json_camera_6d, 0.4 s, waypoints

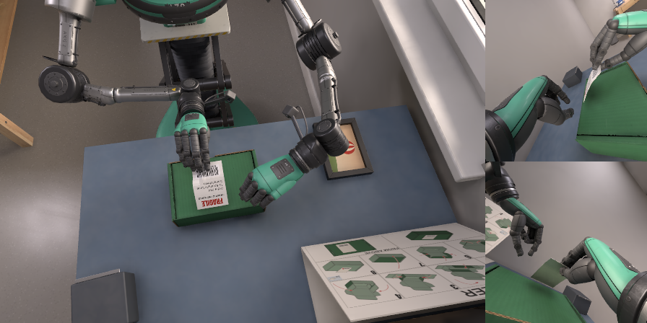R -89 10 707, 15 99 1, 4 1 -100, 0, tips 15 40 124, 21 50 126, 4 51 125, -12 45 121, -27 49 110. L 15 76 694, -41 57 71, 75 -23 62, 3, tips 15 -34 124, 16 -60 125, 6 -44 74, -10 -40 66, -22 -39 59. Base. Camera 1626, 0 -40 -92
{"right": {"position": [-0.089, 0.010, 0.707], "rotation": [0.987, -0.153, 0.036, 0.038, 0.008, -0.999], "gripper": 0.000, "thumb": [0.015, 0.040, 0.124], "index": [0.021, 0.050, 0.126], "middle": [0.004, 0.051, 0.125], "ring": [-0.012, 0.045, 0.121], "little": [-0.027, 0.049, 0.110]}, "left": {"position": [0.015, 0.076, 0.694], "rotation": [-0.519, -0.786, 0.337, 0.751, -0.231, 0.618], "gripper": 0.003, "thumb": [0.015, -0.034, 0.124], "index": [0.016, -0.060, 0.125], "middle": [0.006, -0.044, 0.074], "ring": [-0.010, -0.040, 0.066], "little": [-0.022, -0.039, 0.059]}, "base": [0.000, 0.000, 0.000]}

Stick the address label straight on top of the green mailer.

{"right": {"position": [-0.091, 0.011, 0.737], "rotation": [0.988, -0.153, 0.024, 0.018, -0.037, -0.999], "gripper": 0.000, "thumb": [0.016, 0.052, 0.119], "index": [0.020, 0.041, 0.122], "middle": [0.005, 0.046, 0.122], "ring": [-0.012, 0.045, 0.120], "little": [-0.027, 0.049, 0.110]}, "left": {"position": [0.015, 0.076, 0.694], "rotation": [-0.519, -0.786, 0.337, 0.751, -0.231, 0.618], "gripper": 0.003, "thumb": [0.015, -0.033, 0.125], "index": [0.016, -0.060, 0.125], "middle": [0.006, -0.043, 0.074], "ring": [-0.010, -0.040, 0.066], "little": [-0.021, -0.039, 0.059]}, "base": [0.000, 0.000, 0.000]}
